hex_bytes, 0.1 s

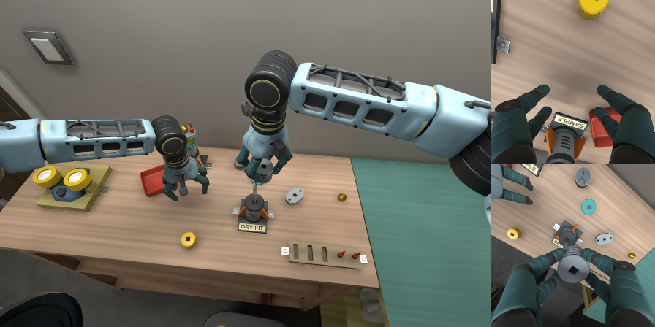R 40 417 308, 0 100 1, 88 -1 48, 22, tips 19 -19 130, 19 20 131, -19 21 130, -19 -21 130. L -166 576 350, 0 100 0, -96 1 -27, 67, tips 18 41 131, 19 -41 131, -19 -41 131, -19 41 131. Base. Camera 1482, 0 79 61, 100 0 0

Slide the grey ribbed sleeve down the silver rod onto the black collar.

8047EF830800800800EF2800800800800800800800800800800800800800800800800800800686800800800800800800800800800800800800800800800
